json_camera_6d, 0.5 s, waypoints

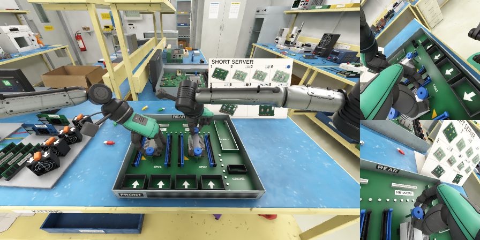R 61 37 531, 0 79 61, 54 -52 67, 21, tips 15 27 125, 25 63 125, 4 64 124, -10 43 56, -22 41 51. L -99 100 448, 0 79 62, -100 -1 2, 34, tips 15 -22 124, 24 -72 125, 6 -71 125, -10 -40 66, -22 -39 60. Base. Camera 435, 0 -79 -61
{"right": {"position": [0.061, 0.037, 0.531], "rotation": [-0.845, -0.326, 0.425, 0.535, -0.520, 0.666], "gripper": 0.021, "thumb": [0.015, 0.027, 0.125], "index": [0.025, 0.063, 0.125], "middle": [0.004, 0.064, 0.124], "ring": [-0.010, 0.043, 0.056], "little": [-0.022, 0.041, 0.051]}, "left": {"position": [-0.099, 0.100, 0.448], "rotation": [-0.022, 0.617, -0.787, -1.000, -0.010, 0.020], "gripper": 0.034, "thumb": [0.015, -0.022, 0.124], "index": [0.024, -0.072, 0.125], "middle": [0.006, -0.071, 0.125], "ring": [-0.010, -0.040, 0.066], "little": [-0.022, -0.039, 0.060]}, "base": [0.000, 0.000, 0.000]}

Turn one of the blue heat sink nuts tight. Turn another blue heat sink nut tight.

{"right": {"position": [0.060, 0.034, 0.532], "rotation": [-0.960, 0.170, -0.223, -0.281, -0.588, 0.758], "gripper": 0.032, "thumb": [0.015, 0.023, 0.124], "index": [0.024, 0.071, 0.125], "middle": [0.005, 0.069, 0.125], "ring": [-0.010, 0.041, 0.061], "little": [-0.022, 0.039, 0.056]}, "left": {"position": [-0.098, 0.098, 0.447], "rotation": [0.727, 0.418, -0.544, -0.686, 0.451, -0.571], "gripper": 0.034, "thumb": [0.015, -0.022, 0.124], "index": [0.024, -0.072, 0.125], "middle": [0.006, -0.071, 0.125], "ring": [-0.010, -0.040, 0.066], "little": [-0.021, -0.039, 0.060]}, "base": [0.000, 0.000, 0.000]}
